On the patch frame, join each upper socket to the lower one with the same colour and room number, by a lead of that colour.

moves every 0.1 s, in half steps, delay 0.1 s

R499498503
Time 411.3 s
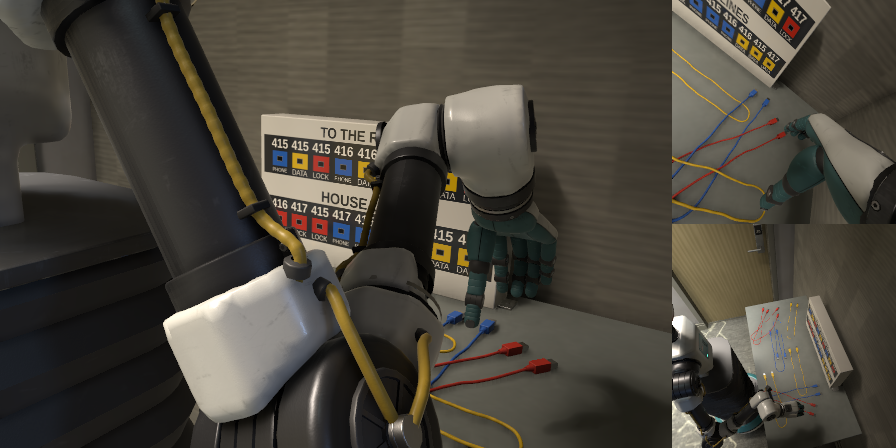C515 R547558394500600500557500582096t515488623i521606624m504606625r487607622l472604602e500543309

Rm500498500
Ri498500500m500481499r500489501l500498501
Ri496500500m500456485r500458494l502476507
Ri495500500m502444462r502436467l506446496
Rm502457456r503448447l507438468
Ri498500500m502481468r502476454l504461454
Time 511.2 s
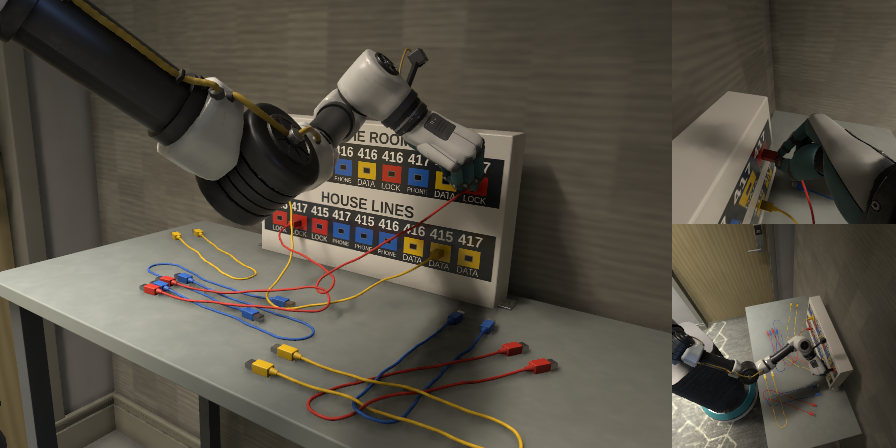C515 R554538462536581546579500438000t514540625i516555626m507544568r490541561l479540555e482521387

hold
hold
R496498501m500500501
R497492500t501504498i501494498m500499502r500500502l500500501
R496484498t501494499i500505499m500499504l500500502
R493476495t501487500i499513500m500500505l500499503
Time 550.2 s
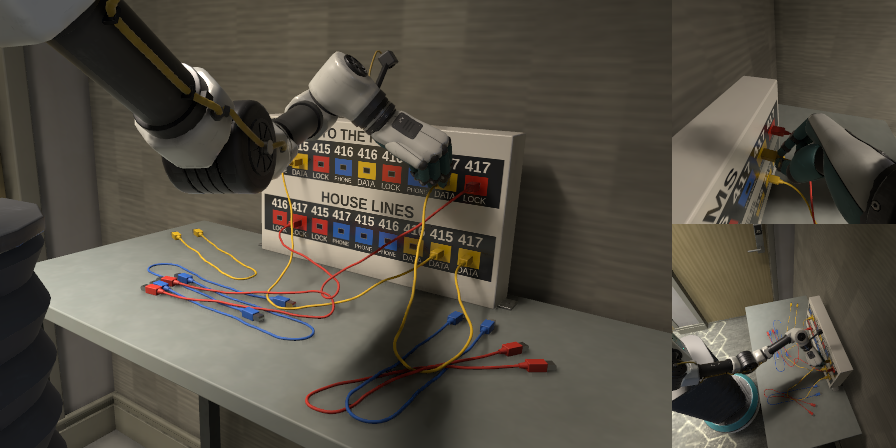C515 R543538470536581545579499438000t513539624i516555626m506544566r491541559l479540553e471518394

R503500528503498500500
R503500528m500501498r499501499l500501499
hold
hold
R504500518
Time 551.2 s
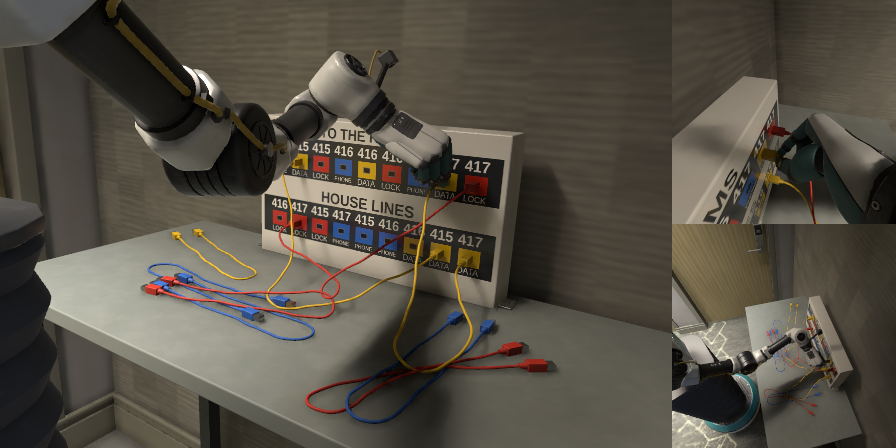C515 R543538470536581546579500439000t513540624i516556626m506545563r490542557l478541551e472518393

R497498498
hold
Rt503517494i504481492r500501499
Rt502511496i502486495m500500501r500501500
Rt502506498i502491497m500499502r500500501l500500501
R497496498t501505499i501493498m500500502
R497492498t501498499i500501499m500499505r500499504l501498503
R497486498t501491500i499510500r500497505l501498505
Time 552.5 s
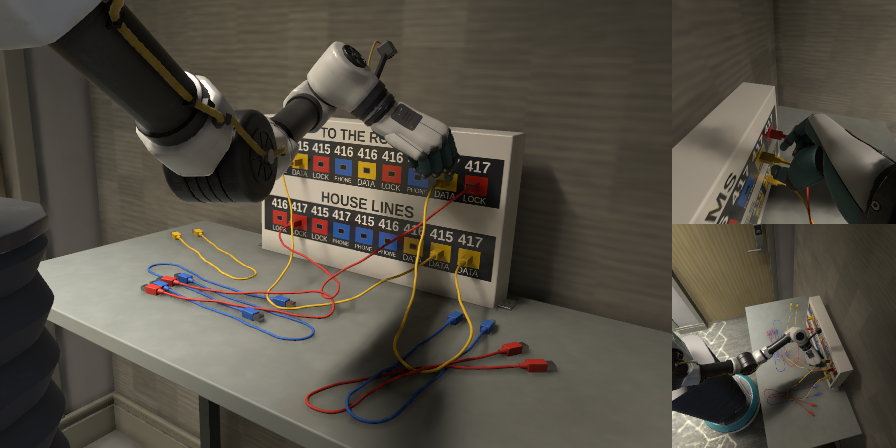C515 R542535469536581547579500439014t515526625i515568625m506543573r490540565l479539559e471520392

hold
hold
R496480479498498499500
R499466459495496496500
R529462444488490493500
R560468440480484490500
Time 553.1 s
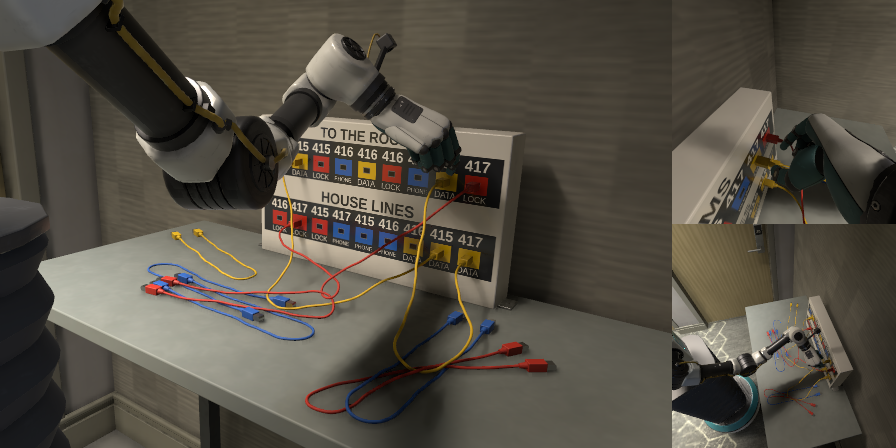C515 R542531465536581546580498440015t515526624i515568626m506543574r490540566l479539559e472522390

R578470437473478486500
R575472437470472484500
R555486447467466484500
R533502462464462484500
R511518476463460486500
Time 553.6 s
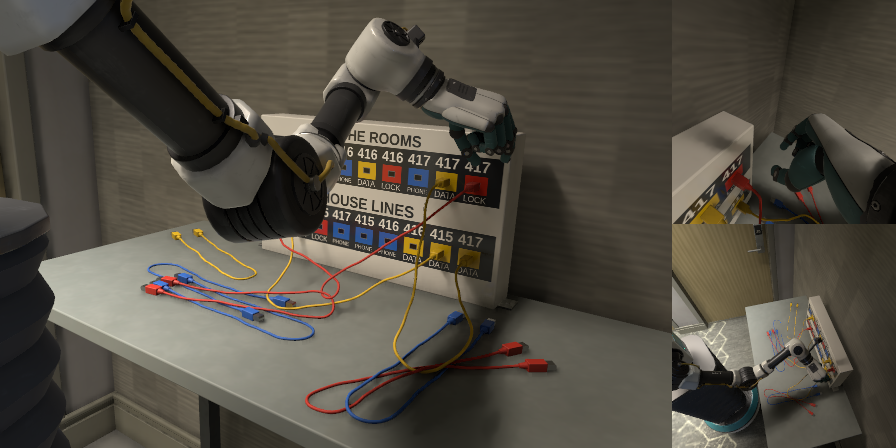C515 R559526449537586534589477461015t515526624i515568626m506543574r490540566l479539559e485526379

R500528484464458487500
R490538490466456488500
R489542491467456487500
R490546490467456487500
R493550487466458488500
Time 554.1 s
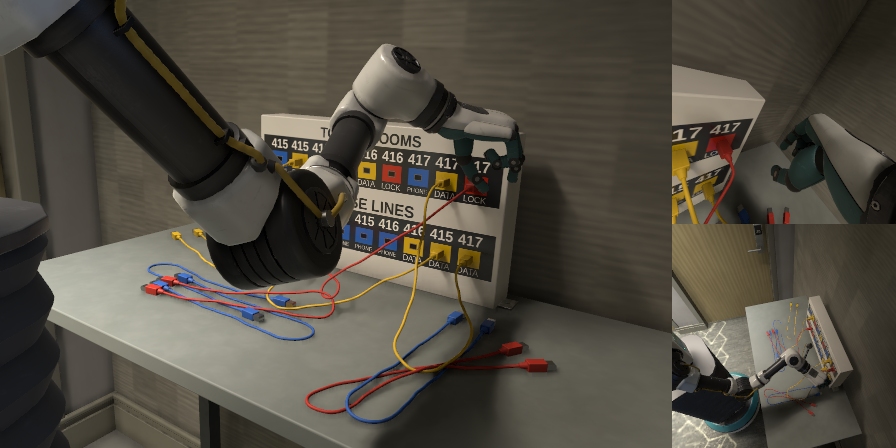C515 R560534445537591520592461506015t515526624i515568626m506543574r490540566l479539559e488533367

R496552482466456488500
R500554477467456487500
R502554471470454486500
R506556467467454487500
R509556463467454487500
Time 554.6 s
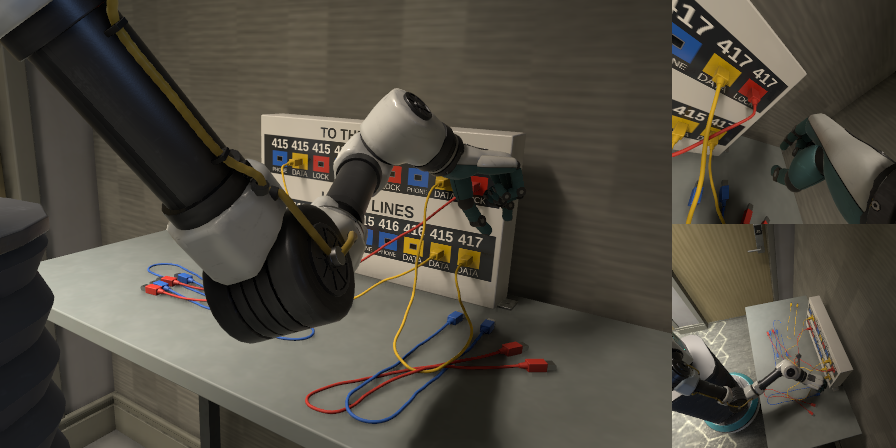C515 R560548440542590508576460551015t515526624i515568626m506543574r490540566l479539559e491538352

R510558462469454488500
R508556461471454488500
R509556459470454486500
R510556455470454486500
R512556453471454485500
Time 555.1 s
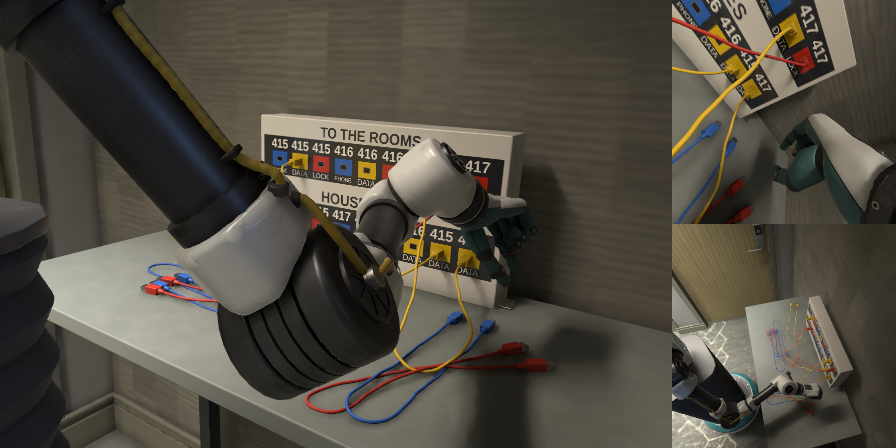C515 R563564430550586502543472586015t515526624i515568626m506543574r490540566l479539559e498537335

R510552452473454486500
R510548452474454485500
R509538456477458484500
R507530462480466487500
R503516474486476492500
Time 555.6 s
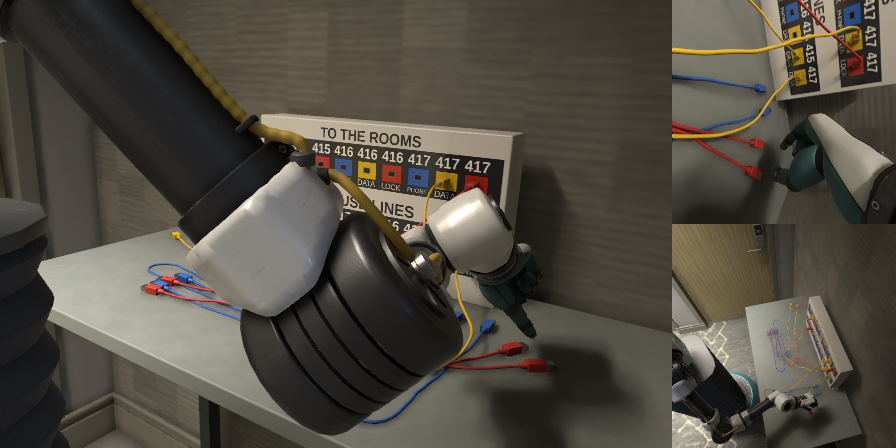C515 R567577418561579505503492600015t515526624i515568626m506543574r490540566l479539559e504531320

R501508486492486494500
R501502493497492498500
R501502493497494498500
hold
hold
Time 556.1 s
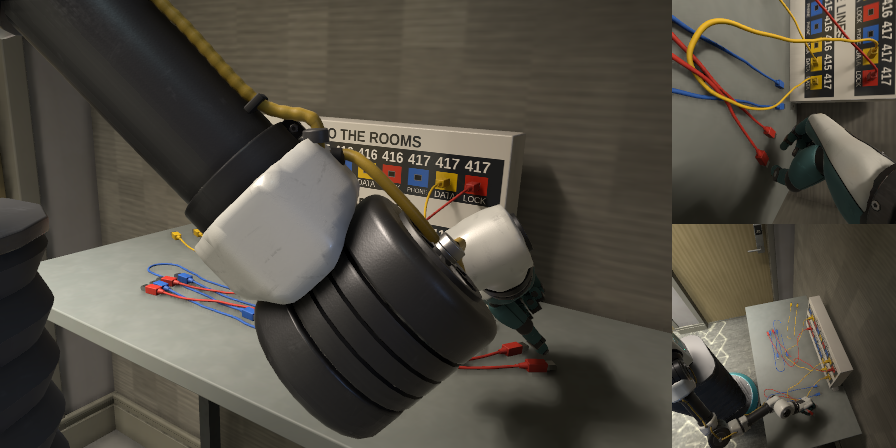C515 R568580414564577507489499599015t515526624i515568626m506543574r490540566l479539559e506528316

hold
hold
hold
R498498503
hold
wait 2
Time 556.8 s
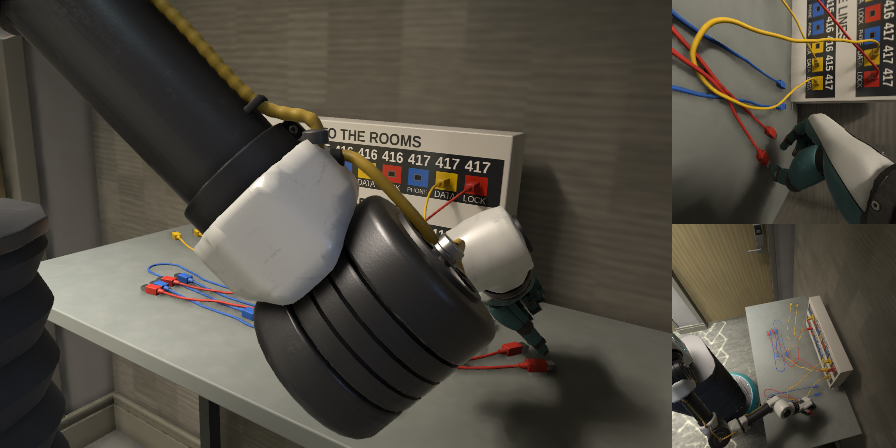C515 R568580414564577507489500599015t515526624i515568626m506543574r490540566l479539559e506528317

R498514499500506500500
R500530500500510500500
R500536500
R499528502
R497516500498502499500
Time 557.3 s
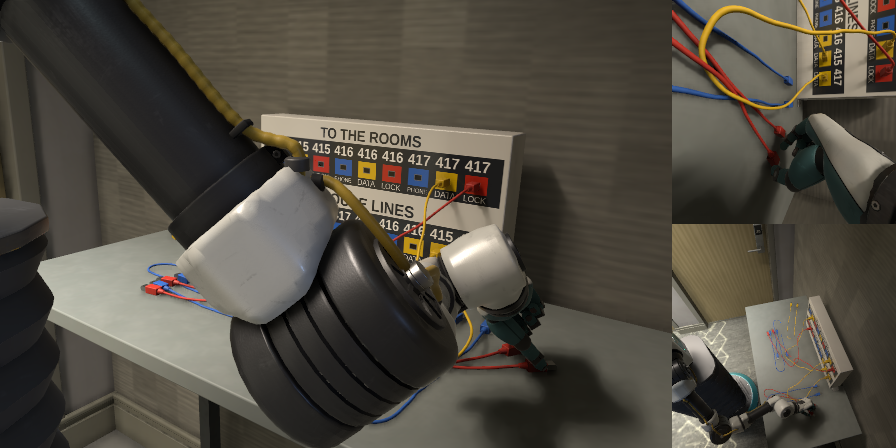C515 R568586414564577505493500600015t515526624i515568626m506543574r490540566l479539559e503532320

hold
R497496500500500500500
R498496499
hold
hold
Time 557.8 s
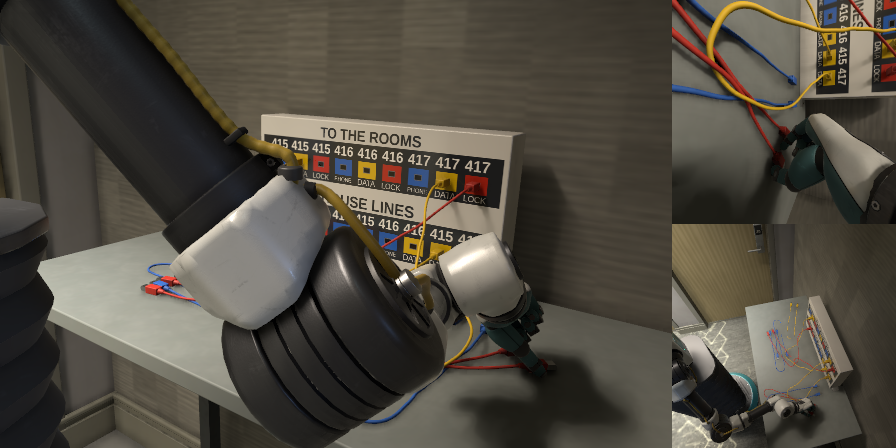C515 R568588414564577504494500600015t515526624i515568626m506543574r490540566l479539559e501534321

Rt500505500i500494500
hold
Ri500494500
Rt500504500i500493500
Rt500503500i501494500
Rt500504500i501493499
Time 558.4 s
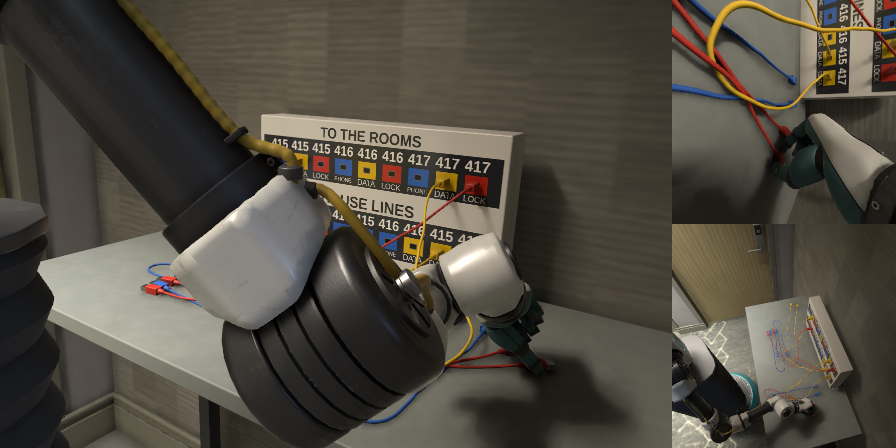C515 R568588414564577504494500600006t515531624i515561626m506543574r490540566l479539559e501534321

Rt500503499
Rt501510497i502488496m500500498r500500498l500500498
Rt502518494i503482493m500500497r500500497l501500497
Rt502520493i503480492m500500497
R496482499t502520493i503479492m500500497r500500497l501501497
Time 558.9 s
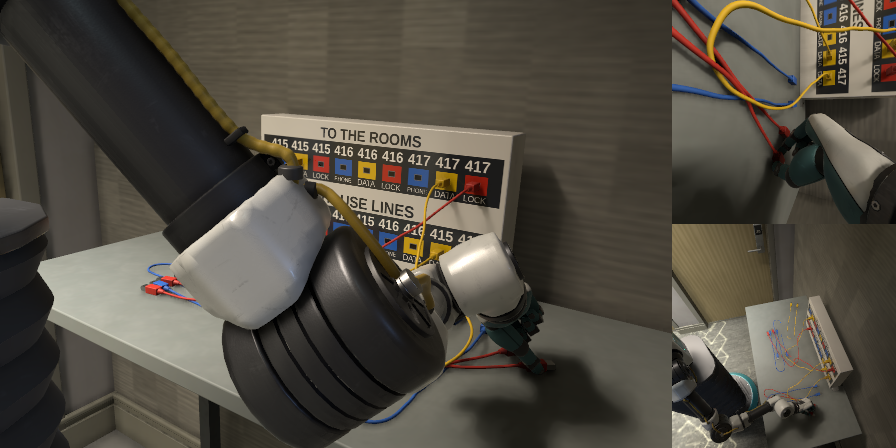C515 R568588414564577504494500600003t515533624i516558626m506544573r490540564l479539558e501534321

R493454502m500500497r500500497
R484428510497494500500m500500497l500500498
R465416521493488499500t502520493m500500497r500500497l500500498
R448412530490480500500
R437410537489476501500m500500497r500501497l500501498
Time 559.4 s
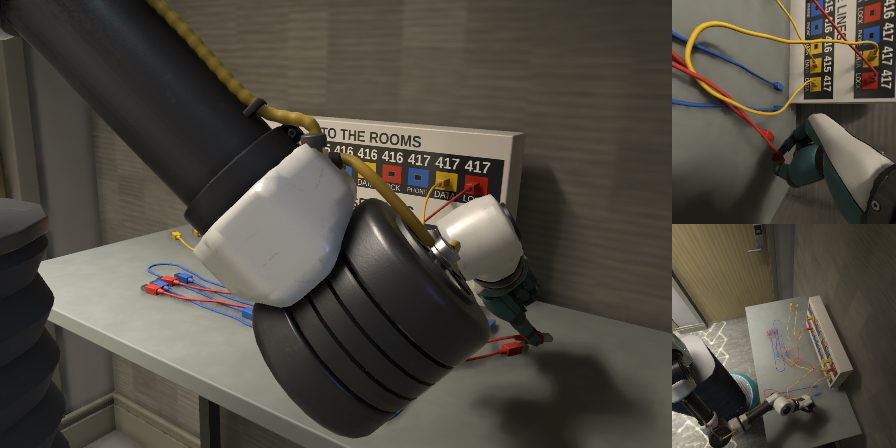C515 R565576416564577505490502599002t515533624i516557626m506544568r490540560l479540554e507528317

R432410541490474503500
R430412544490474503500m500500497l500501498
R430416544492472504500
R428418545495470503500m500501498r500501499l500501499
R429420551498470503500
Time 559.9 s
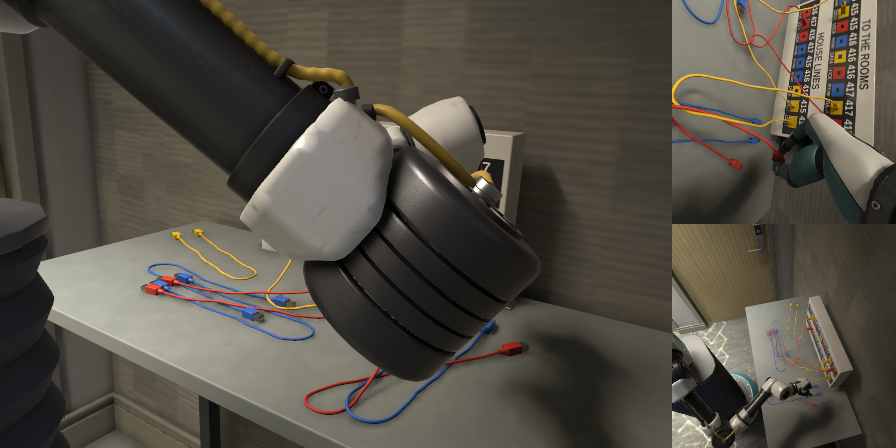C515 R548555427561578513468510594002t515533624i516557626m507544565r490541557l478541552e513522321

R430424557500470503500
R433428562503468502500m500500499r499501499
R435432569506468502500
R439440577508468503500
R441448584509468505500
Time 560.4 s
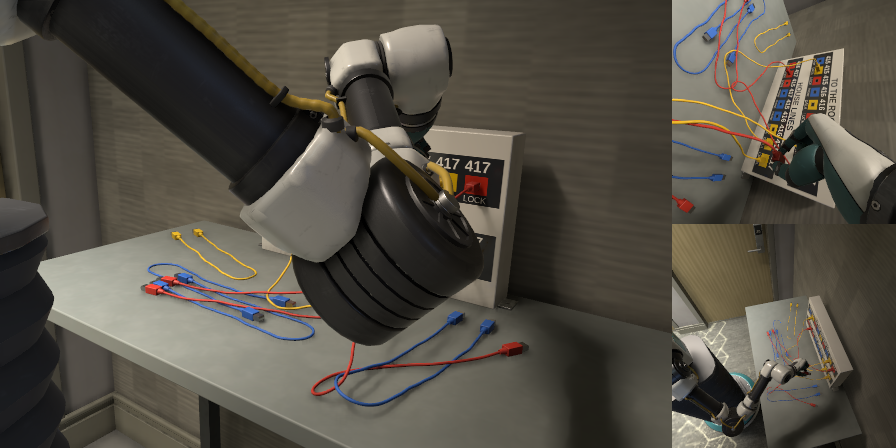C515 R531536442554579530443508582003t515533624i516557626m507545563r490542556l478542551e508527338

R447456590509468505500
R453464595508470503500
R462480600506472502500
R472500603507476501500
R487522591506482499500
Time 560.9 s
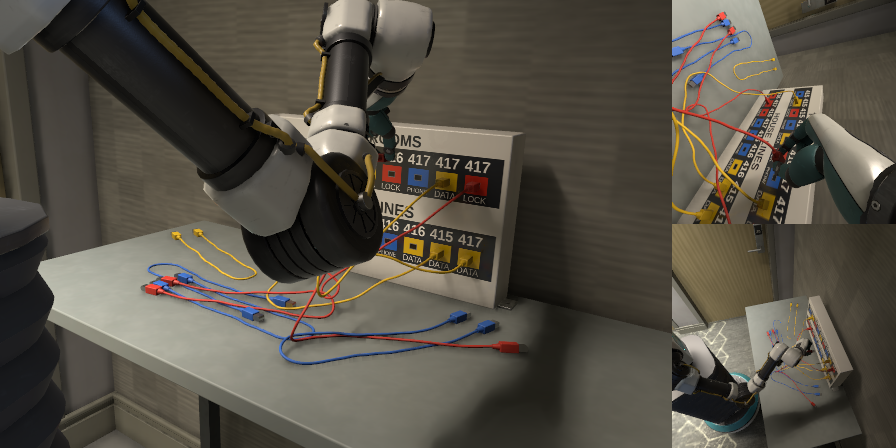C515 R518527466541578548423501564003t515533624i516557626m507545563r490542556l478542551e495528367

R502540568503490500500
R513546541t503521493r500501500
R516538518
R511522506
R506510502
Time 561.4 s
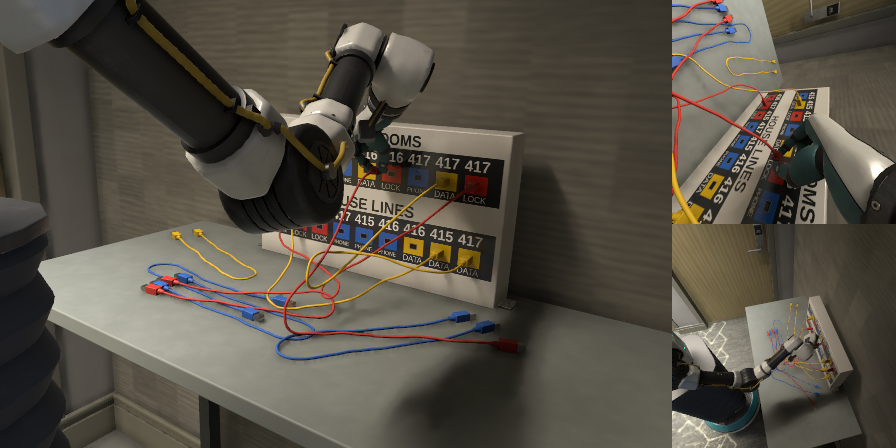C515 R519536483536577553418500557003t515533624i516557626m507545563r490543556l478542551e488523380

hold
hold
hold
hold
hold
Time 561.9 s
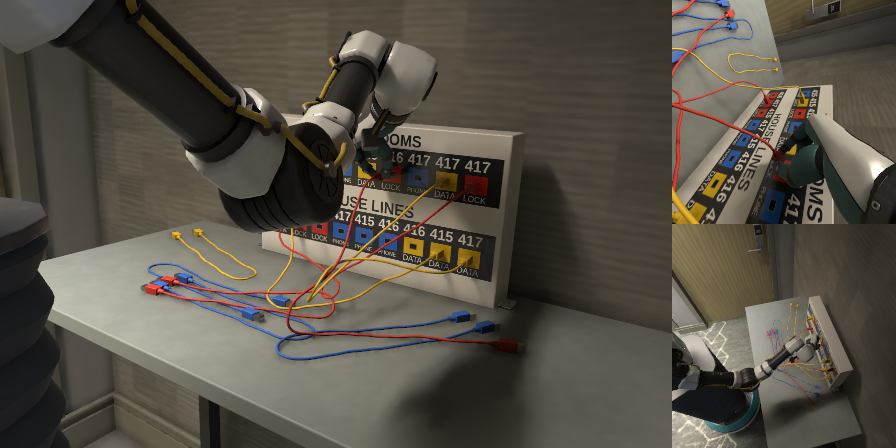C515 R520538483536577553418500557003t515533624i516557626m507545563r490543556l478542551e488523380

hold
R498496496
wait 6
R497496498
hold
R498496499
R503498502
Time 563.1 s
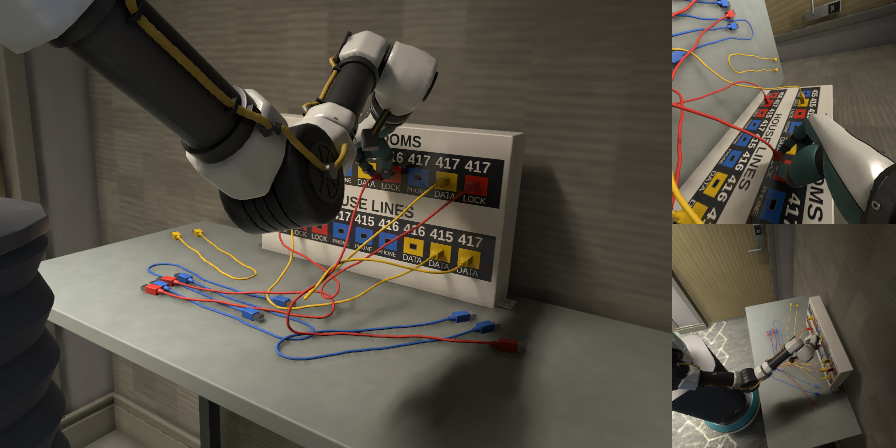C515 R520538483536577553418500557003t515533624i516557626m507545563r490543556l478542551e488523380

R505498507t504520493
R503496505
R500496503
R500496503
R502496504
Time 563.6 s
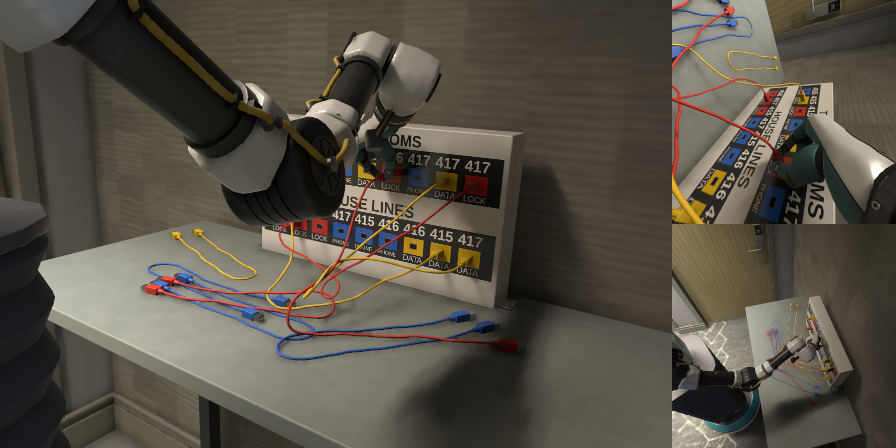C515 R521538485536577553418500557003t516533624i516557626m507545563r490543556l478542551e489522381

R502494504499498502500
R500496503
R502494501
R500498500502500501500
hold
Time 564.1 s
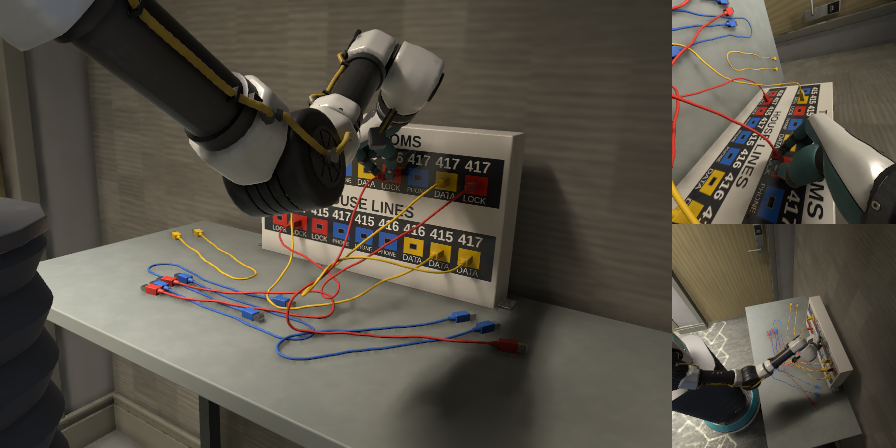C515 R522538485535578553417499556003t518533624i516557626m507545563r490543556l478542551e489520383

R501498498500500500500t500520492
hold
hold
R505496504500498503500
R511496506499496504500t500519493i504479491
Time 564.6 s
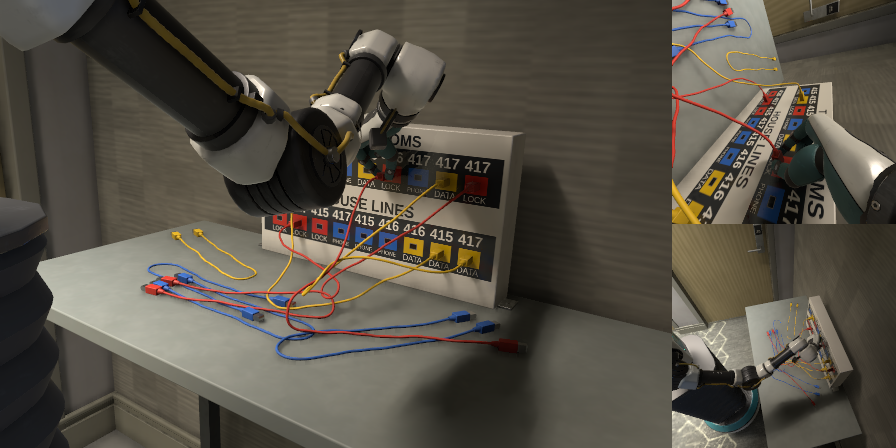C515 R522538486534578553417499556002t518534624i516557626m507545563r490543556l478542551e489520382

R514494508499498504500
R514496508t497517494
hold
hold
Rt494514495i504476490
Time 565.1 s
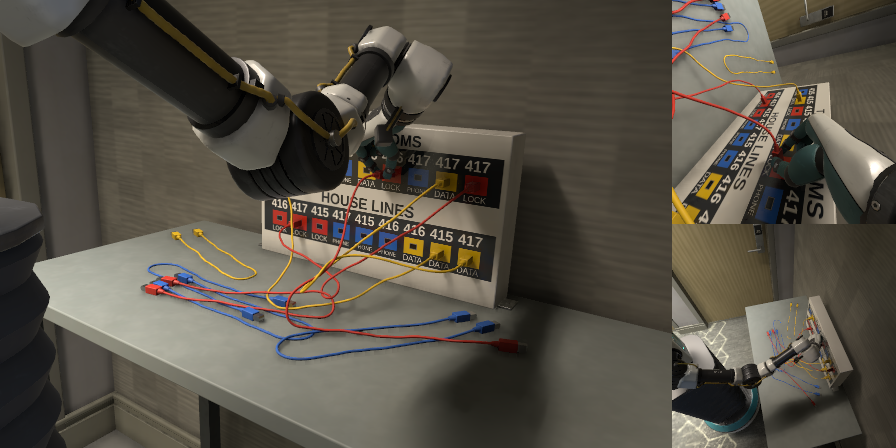C515 R522537487531579553416496554001t521537623i516560627m507545563r490543556l478542551e490516385

hold
hold
hold
hold
hold
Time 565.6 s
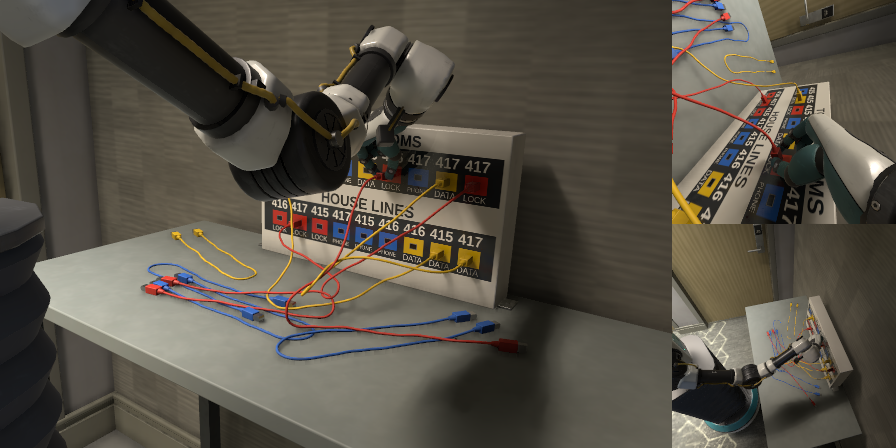C515 R523538486531579553416496554001t520536623i520560627m507545563r490543556l478542551e490516384

hold
R502500501501502496500
R494500495502504491500
R487502490502504491500
R484500488502504494500
R486498489t502518494
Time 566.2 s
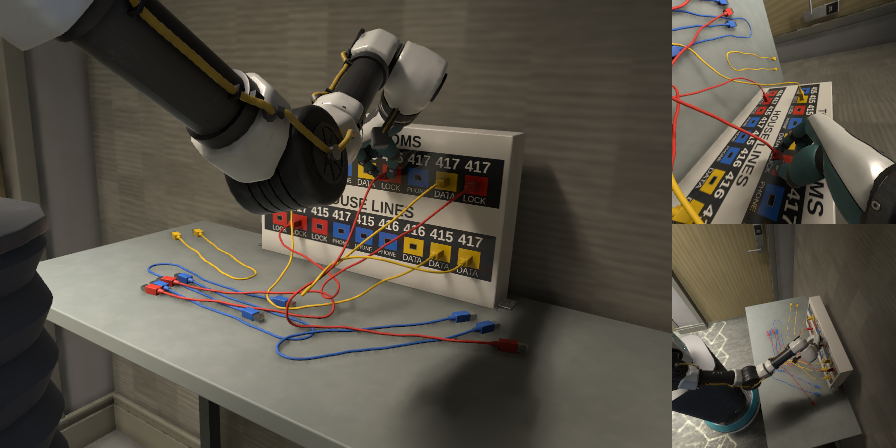C515 R522538485535578553417499556002t514534624i520557626m507545563r490543556l478542551e489520382

R490494490t507518494
R493494492
Rt509518494
R497496498
Rt509519494
